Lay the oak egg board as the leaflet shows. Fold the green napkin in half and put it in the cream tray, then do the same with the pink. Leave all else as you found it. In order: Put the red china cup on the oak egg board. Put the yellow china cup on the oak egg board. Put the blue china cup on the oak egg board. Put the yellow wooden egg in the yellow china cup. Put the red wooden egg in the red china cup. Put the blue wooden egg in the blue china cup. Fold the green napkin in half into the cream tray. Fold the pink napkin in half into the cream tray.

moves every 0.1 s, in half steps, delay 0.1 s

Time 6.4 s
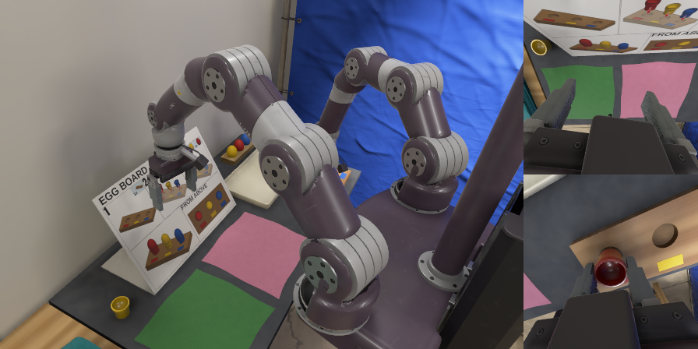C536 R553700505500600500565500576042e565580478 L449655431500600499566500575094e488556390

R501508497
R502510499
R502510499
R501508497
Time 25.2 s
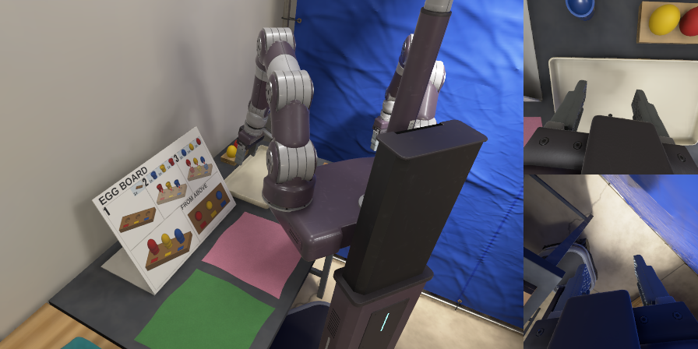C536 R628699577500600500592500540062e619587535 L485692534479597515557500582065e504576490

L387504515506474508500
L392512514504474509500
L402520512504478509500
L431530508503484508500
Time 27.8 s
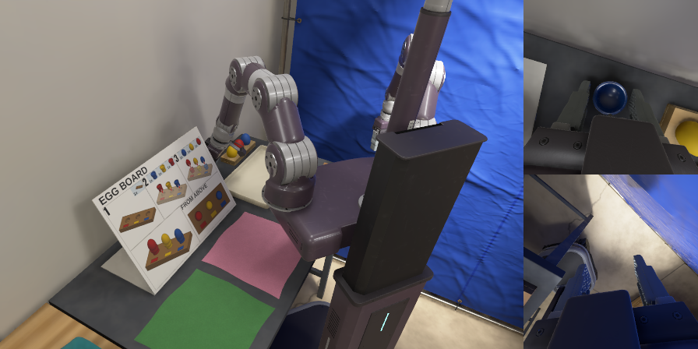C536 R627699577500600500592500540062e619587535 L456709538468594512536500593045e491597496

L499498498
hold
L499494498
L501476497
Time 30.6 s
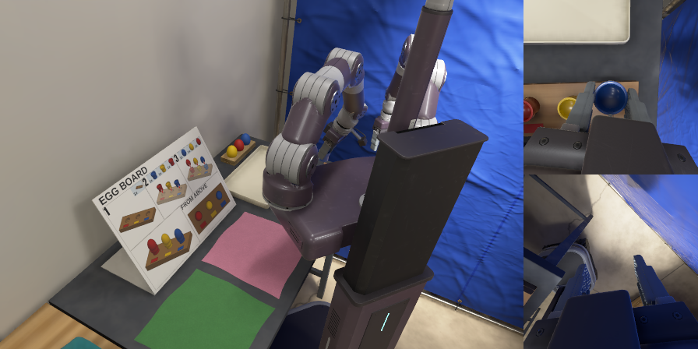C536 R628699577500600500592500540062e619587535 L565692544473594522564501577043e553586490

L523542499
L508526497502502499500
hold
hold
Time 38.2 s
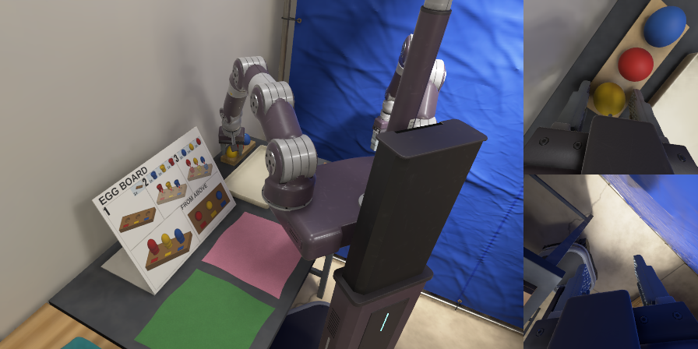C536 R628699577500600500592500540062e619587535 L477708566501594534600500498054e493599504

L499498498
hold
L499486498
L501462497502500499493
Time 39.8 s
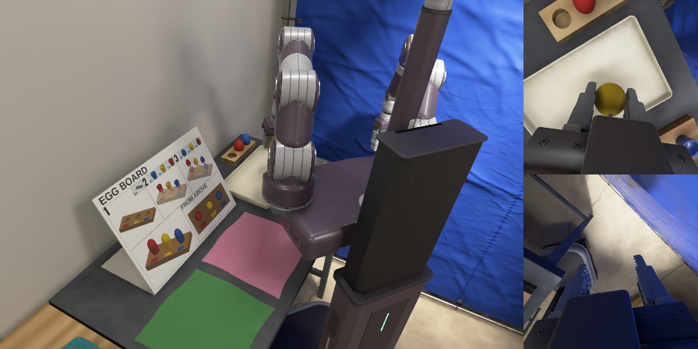C536 R628699577500600500592500539062e619587535 L517685548486594532592500539041e521574489

L600490444499470498500
L598490445499470498500
L598492445499472498500
L597496443498472497500
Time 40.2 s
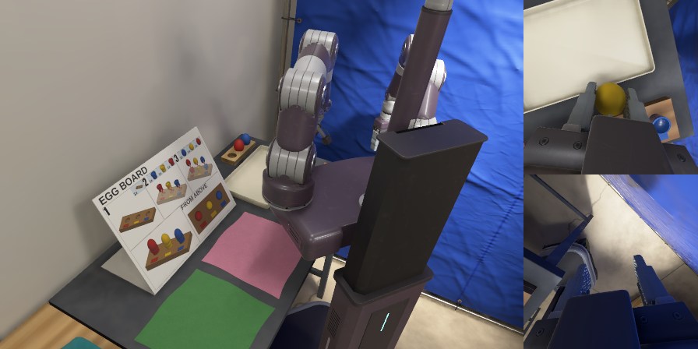C536 R628699577500600500592500540062e619587535 L538682537479594529582501558041e534573481

L598498445498472497500
L588514449499476498500
L575528458499480498500
L548542471499486498500
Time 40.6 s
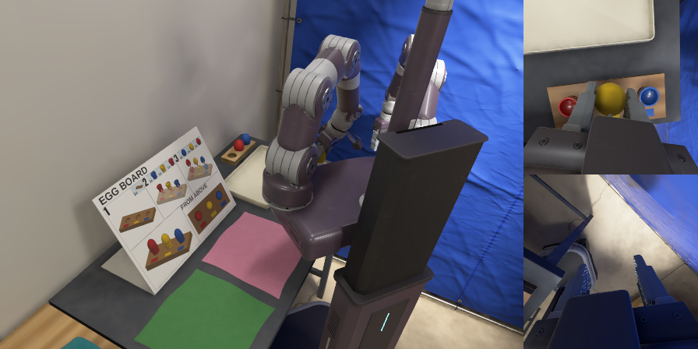C536 R628699577500600500592500540062e619587535 L557684527474594524569500572041e546575476

L523544485
L507530493
hold
L499500496
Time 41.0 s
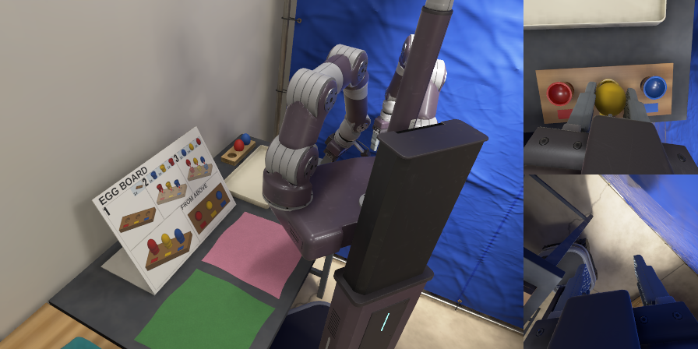C536 R627699577500600500592500540062e619587535 L562691525474594522566500575041e552581478

hold
hold
L499498498500498500500
L499508498
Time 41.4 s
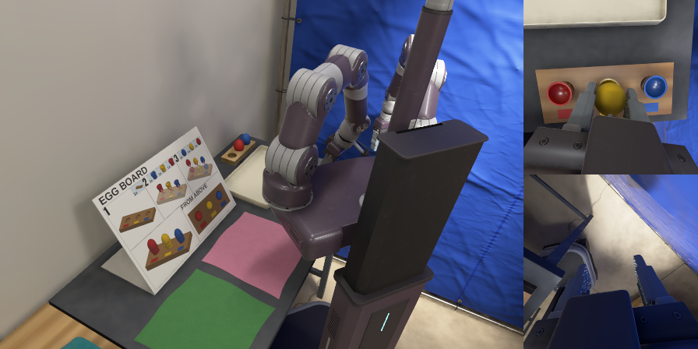C536 R628699577500600500592500540062e619587535 L562691524474594523566500575041e552581478

L497522499
L497530499
L499530498
L499524498
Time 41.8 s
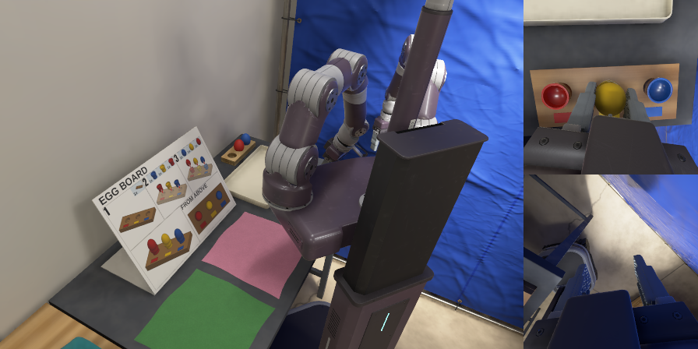C536 R628699577500600500592500540062e619587535 L562697525474594522565501576041e553585480

L499520498
L499514498
hold
hold
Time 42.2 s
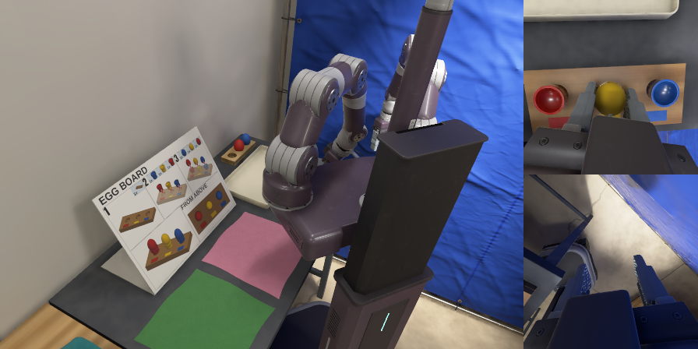C536 R628699577500600500592500540062e619587535 L562700525474594522565500576041e554587481

hold
L499502498500500500521
hold
hold
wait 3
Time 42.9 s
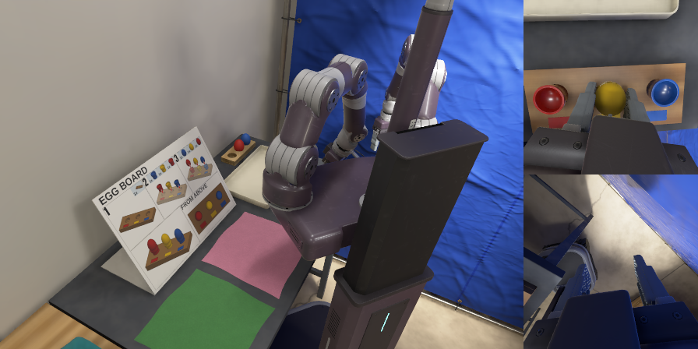C536 R628699577500600500592500540062e619587535 L562700525474594522565500576052e554588481

hold
L499496496
L499484496
L498464497
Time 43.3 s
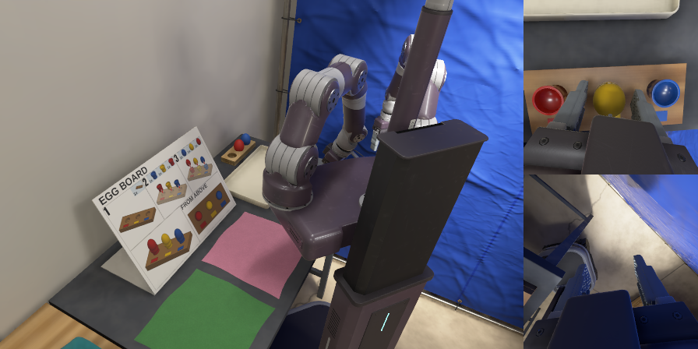C536 R628699577500600500592500540062e619587535 L562700525474594522565500576062e554588481

L492446503500502500500
L482434509500506500500
L463440524500512500500
L438460541500520500500
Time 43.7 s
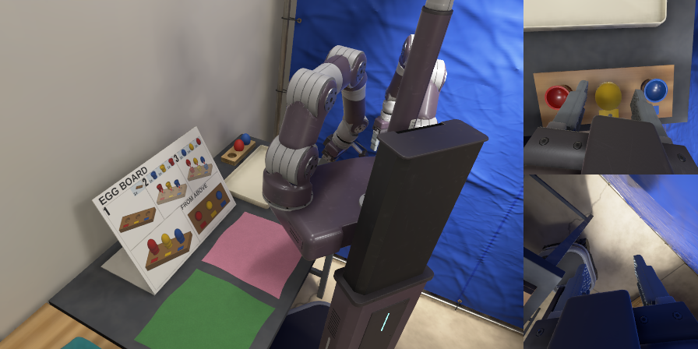C536 R628699577500600500592500540062e619587535 L560690526475594523567500574062e550580478

L421478555501524502500
L413488560501526502500
L410494560501528502500
L411494561501528502500
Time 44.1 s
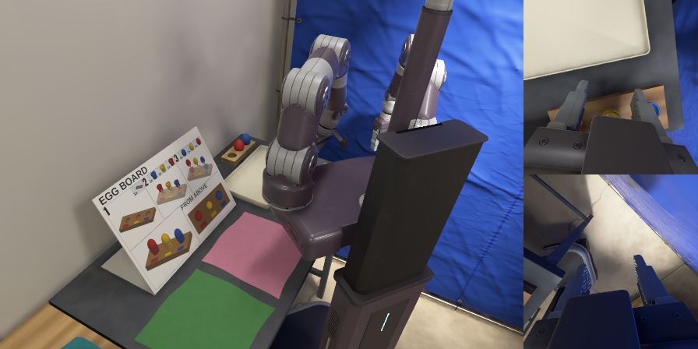C536 R627699577500600500592500540062e619587535 L545685536479594527578500562062e540576481

L411496561501528502503
L410498560501528502500
L410498560501528502500
L411498561501528502500
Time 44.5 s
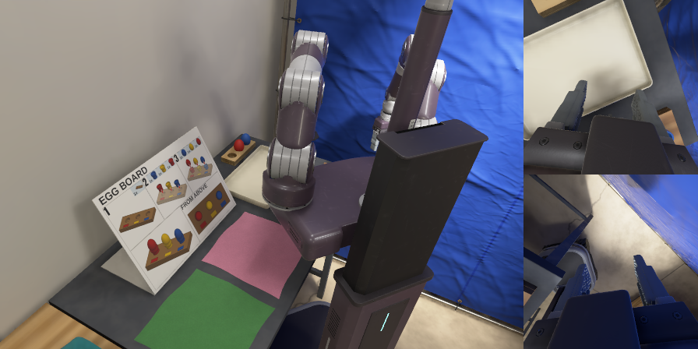C536 R628699577500600500592500540062e619587535 L526685549485594530590500544065e528575488

L409498562501530502500
L409500562501530502500
L411502561503528501500
L411502561503528501500
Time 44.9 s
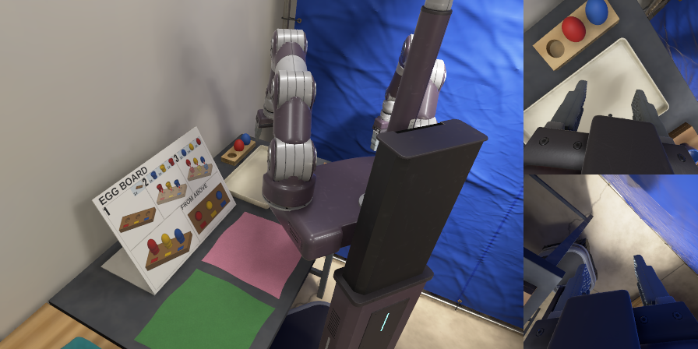C536 R628699577500600500592500540062e619587535 L507685562492594532597500524065e515578497

L414508559503528501500
L418516554503526501500
L435528543501520502500
L458538528500512500500
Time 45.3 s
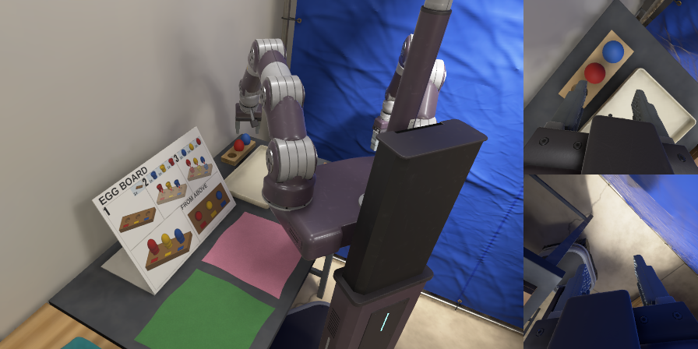C536 R628699577500600500592500540062e619587535 L489687574499594534600500504065e503587502

L482532512503506501500
L494516502503502501500
hold
hold
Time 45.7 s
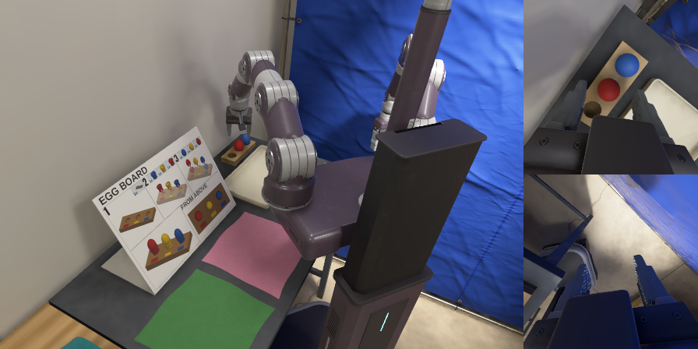C536 R627699577500600500592500540062e619587535 L483693578500594534600500498065e498595505

hold
L502516499
L502534499
L499548498
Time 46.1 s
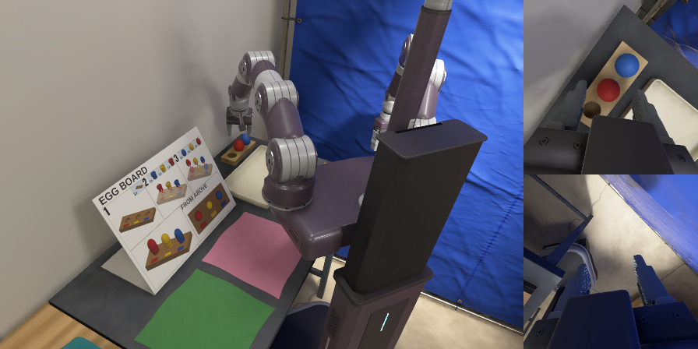C536 R628699577500600500592500540062e619587535 L484694578500594534600500498065e499596506

L499550498500500500491
L498546497
L499538498
L499520498
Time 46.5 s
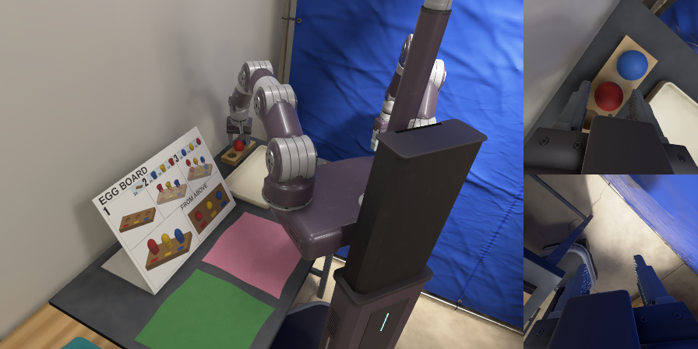C536 R628699577500600500592500540062e619587535 L484705578500594534600500498056e498604508

L501504497
hold
hold
hold
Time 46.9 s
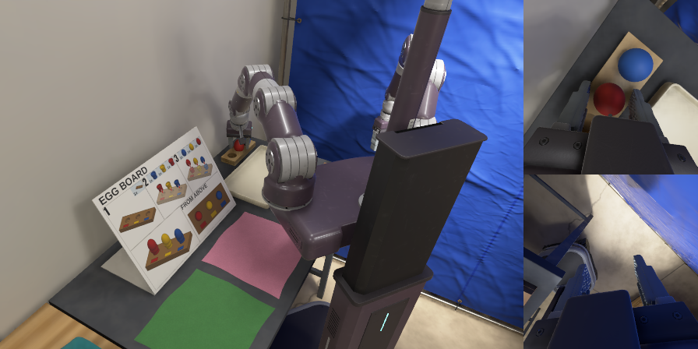C536 R628699577500600500592500540062e619587535 L484708578500594534600500498056e498606509

hold
L499500498500500500479
hold
hold
hold
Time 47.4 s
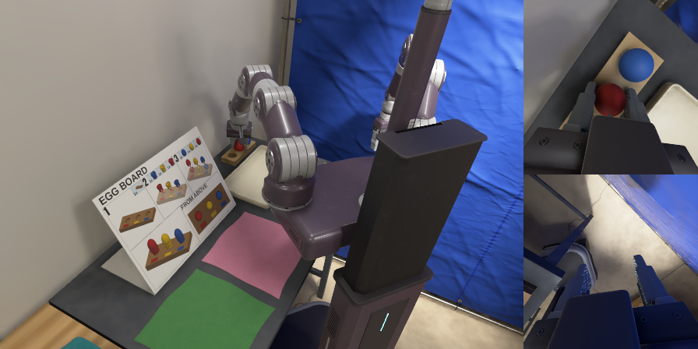C536 R628699577500600500592500540062e619587535 L484708578500594534600500498041e498606509

L499484496
L499462496502500499493
L504442492502496499504
L514432481500490500500
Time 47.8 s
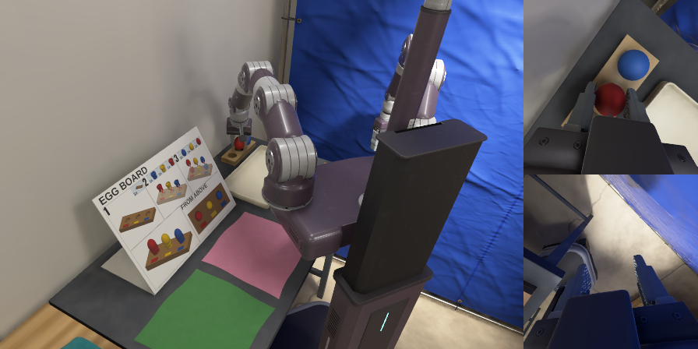C536 R628699577500600500592500540062e619587535 L484703578500594535600500499041e498603508

L527436465498482501500
L541452449497472499500
L550470441499466498500
L555480438499462498500
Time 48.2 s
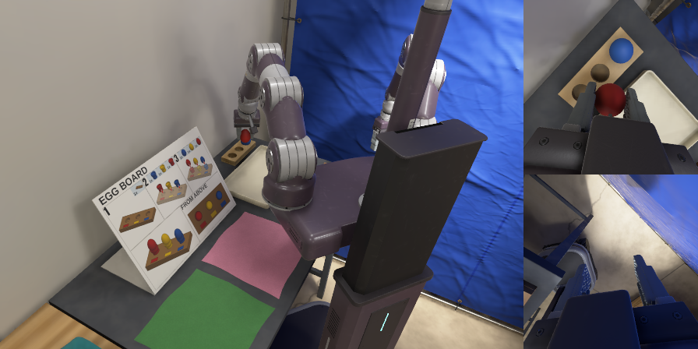C536 R628699577500600500592500539062e619587535 L491691571495594534599500515041e503589503

L553484436499462498500
L553486436500462500500
L553488436500462500500
L555488435498462501500
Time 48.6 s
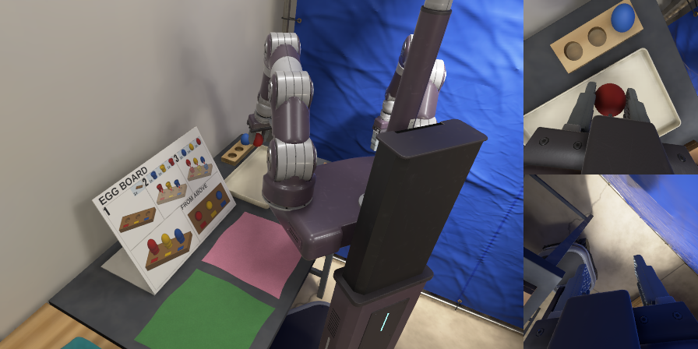C536 R628699577500600500592500540062e619587535 L503688558486594532591500541041e513580497

L553488436497462499500
L554490433499462498500
L554492433499462498500
L555492435499462498500
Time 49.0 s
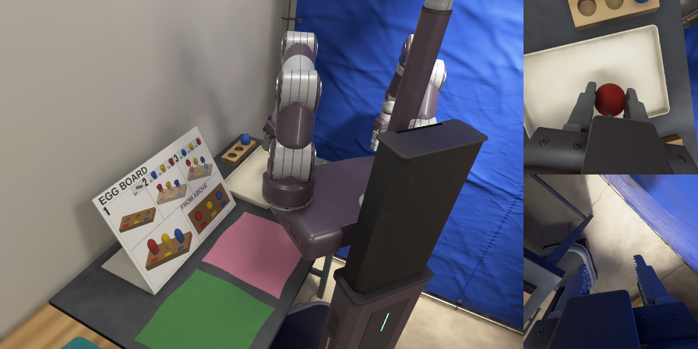C536 R628699577500600500592500540062e619587535 L516686544477594526574500567041e525576486

L555490435499462498500
L554490433499462498500
L554492433499462498500
L556494432497462499500
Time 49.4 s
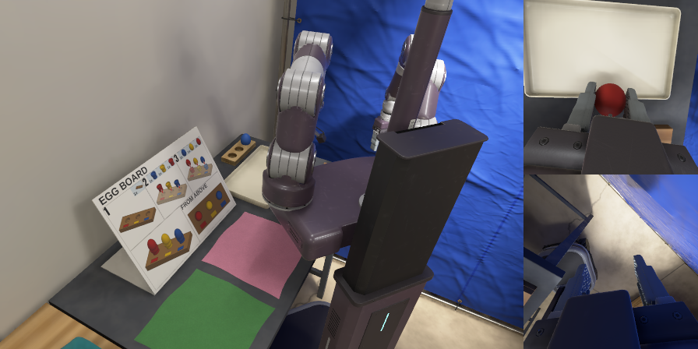C536 R628699577500600500592500540062e619587535 L526684532472594520556499583041e531574481

L555494435497464499500
L557494434499462498500
L557496434499462498500
L556498432499462498500
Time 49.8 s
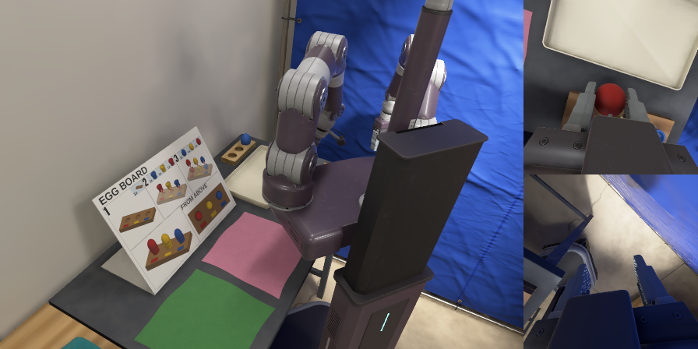C536 R628699577500600500592500540062e619587535 L538683519467594512532499595041e538573475

L555506435499462498500
L551522440497464499500
L540536452497472499500
L522544471499484498500
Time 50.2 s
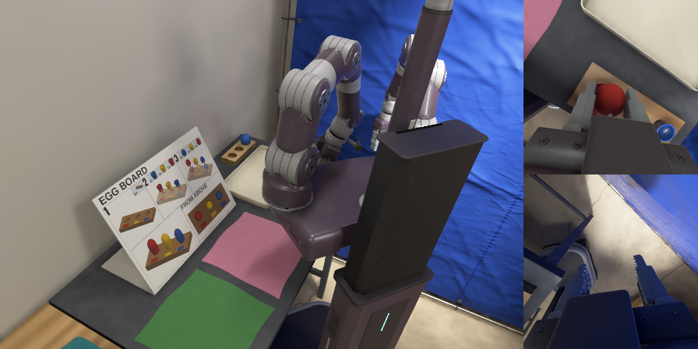C536 R628699577500600500592500540062e619587535 L550685507465594502506500600041e545574472

L510536486
hold
L499504496
hold
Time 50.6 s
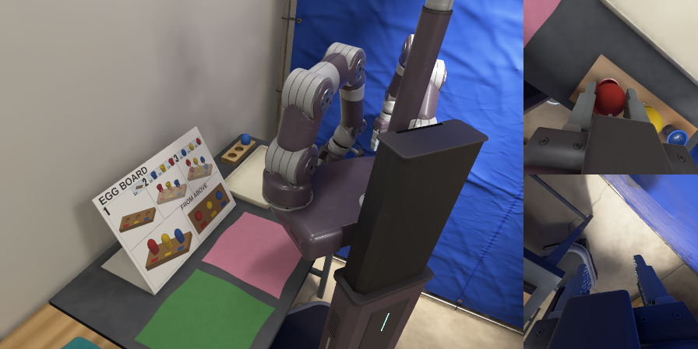C536 R628699577500600500592500540062e619587535 L552691505466594501502500600041e549578474

hold
L497514499
L494528499
L496530498
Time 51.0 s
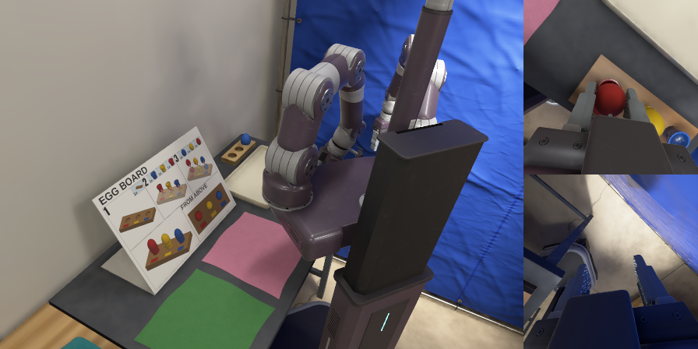C536 R628699577500600500592500540062e619587535 L551695504466594500502500600041e550581475

L498524497
L498522497
L499520498
L499510498
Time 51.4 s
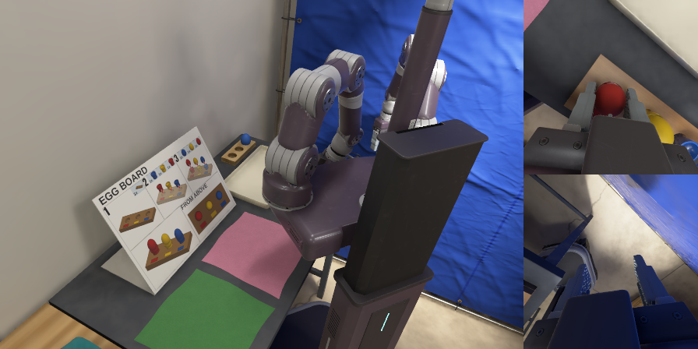C536 R628699577500600500592500540062e619587535 L551699504466594500502500600041e551584477

hold
hold
L498500497500500500521
hold
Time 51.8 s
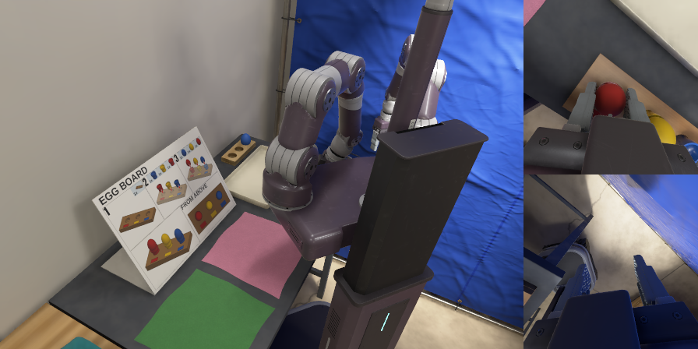C536 R628699577500600500592500540062e619587535 L551700504466594501502500600041e551585477

hold
hold
L499488498
L499466498
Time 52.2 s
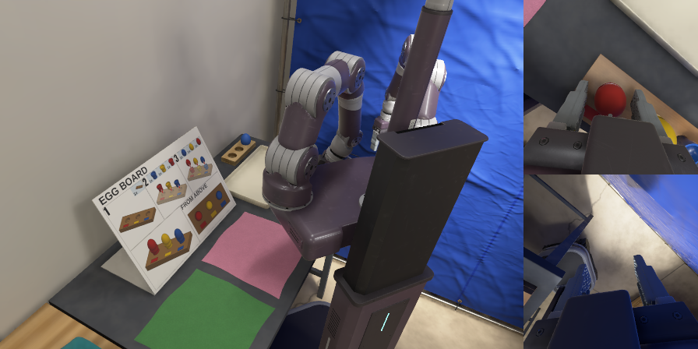C536 R628699577500600500592500540062e619587535 L551700504466594501502500600062e551584477

L495446503500502500500
L487436513500506500500
L473442535500514500500
L457460558501524502500
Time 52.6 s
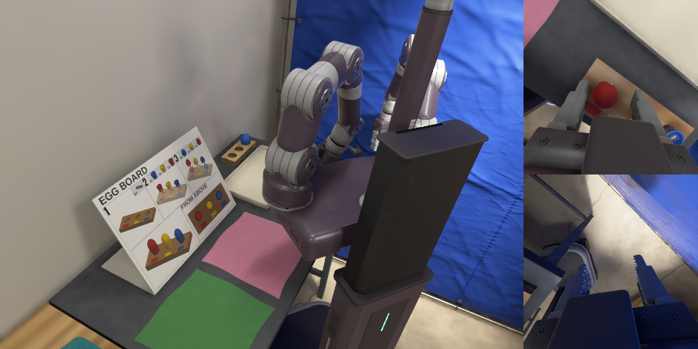C536 R628699577500600500592500540062e619587535 L549689507466594502505500600062e547578474

L443474576501530502500
L436486585501534502500
L436492588501536502500
L436496588501538502500
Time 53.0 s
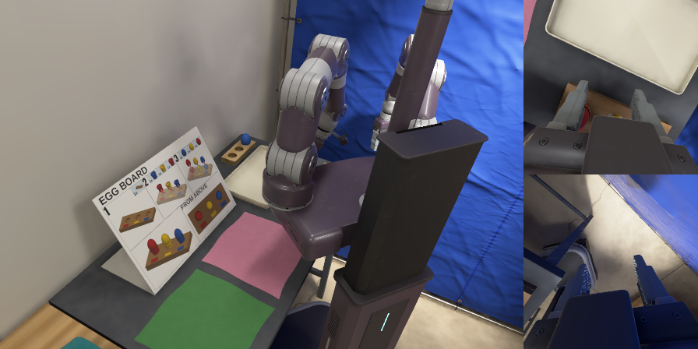C536 R628699577500600500592500540062e619587535 L536684525468594510530500595062e538575479

L437496590501538502503
L438496587501536502500
L437496590503536501500
L437498590503536501500
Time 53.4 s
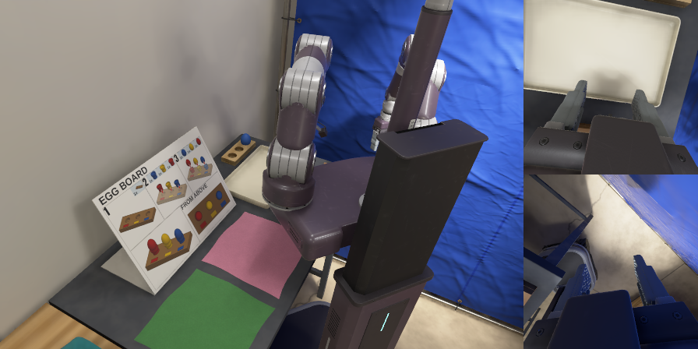C536 R628699577500600500592500540062e619587535 L524684541471594517552501586065e532577485

L437500590504536502500
L438500587504536502500
L438500587503536501500
L437500590503536501500
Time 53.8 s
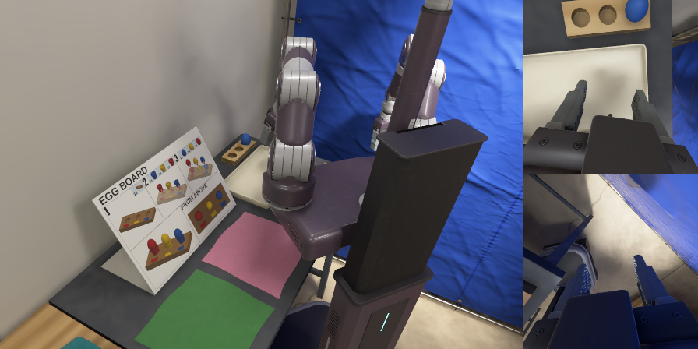C536 R628699577500600500592500540062e619587535 L511685560476594524572500569065e523581494

L439502589503536501500
L438502587501538502500
L440508583503536501500
L445518580503532501500
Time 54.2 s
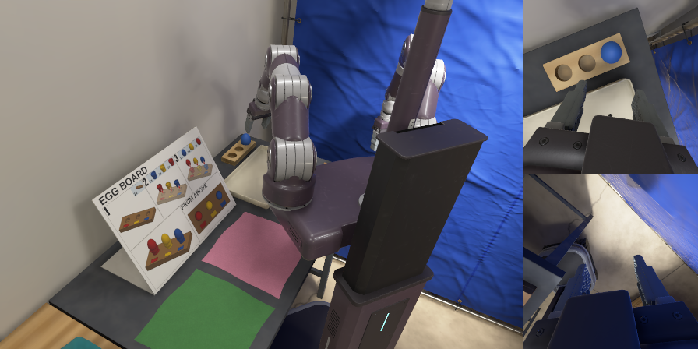C536 R628699577500600500592500540062e619587535 L498685578484594529588501548065e514590503

L454528564503526501500
L472536538503518501500
L485532517
hold
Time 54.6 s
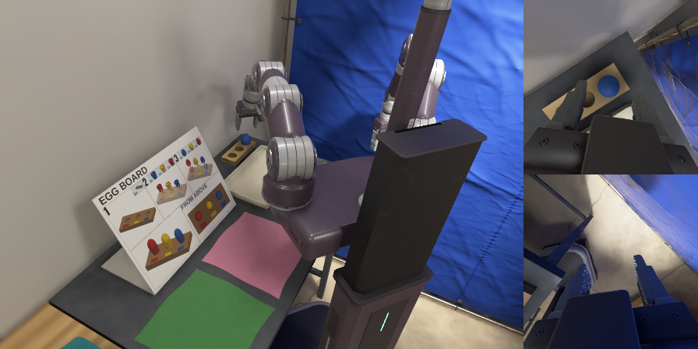C536 R627699577500600500592500540062e619587535 L490692590489594531594500533065e507604510

L499504498
hold
hold
L500516500
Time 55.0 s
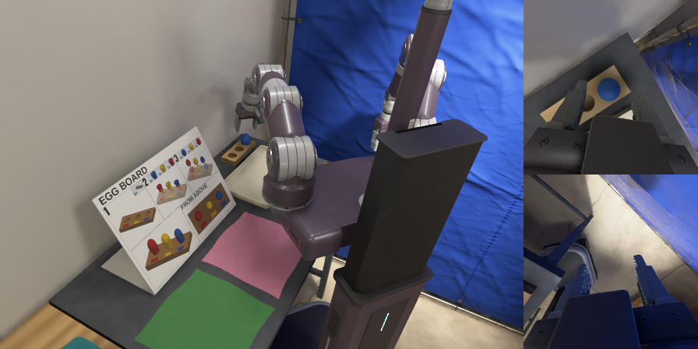C536 R628699577500600500592500539062e619587535 L489693590488594532594500533065e506606510

L502534499
L502548499
L501550497500500500491
L499548498
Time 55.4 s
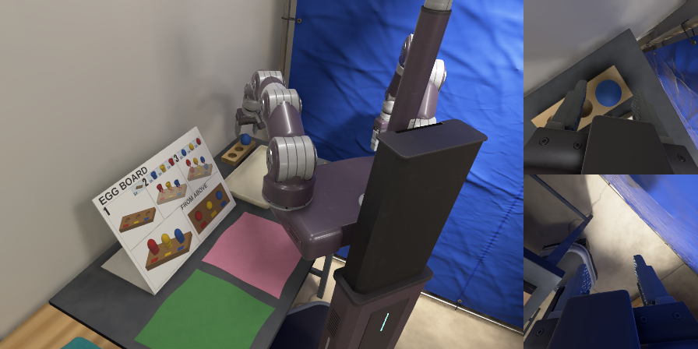C536 R628699577500600500592500540062e619587535 L490701591489594532594500533065e506611511

L499538498
L499520498
hold
L499498496
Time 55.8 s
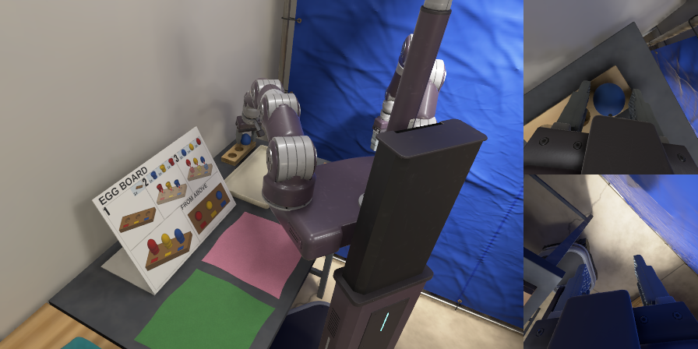C536 R628699577500600500592500540062e619587535 L490708591488594532594500533056e506618512

hold
hold
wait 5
L499496496502500499479
hold
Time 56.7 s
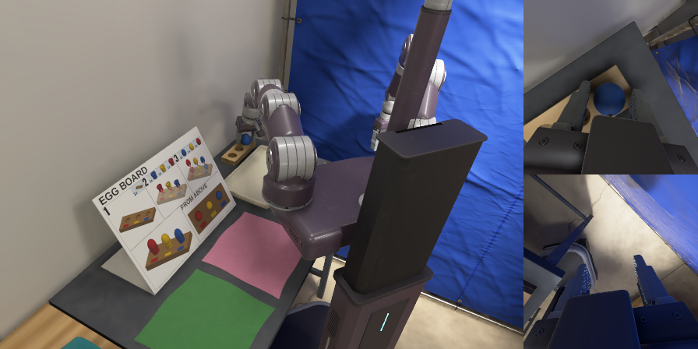C536 R628699577500600500592500540062e619587535 L490708590489594532594500533056e506618512

hold
L499498498
L499486498
L501462497500500500494
L507440493
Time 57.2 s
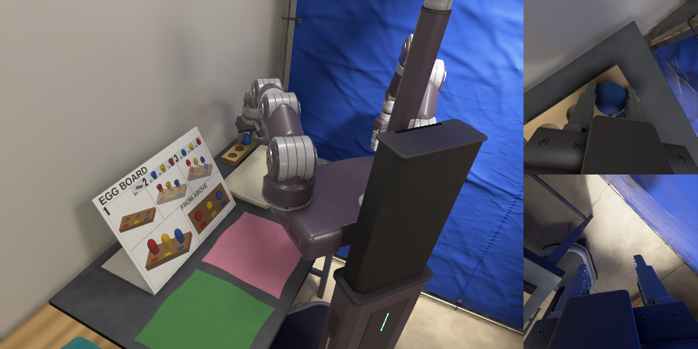C536 R628699577500600500592500540062e619587535 L490707590489594532594500533040e506617512

L521430484
L541434471
L567448456
L585466447
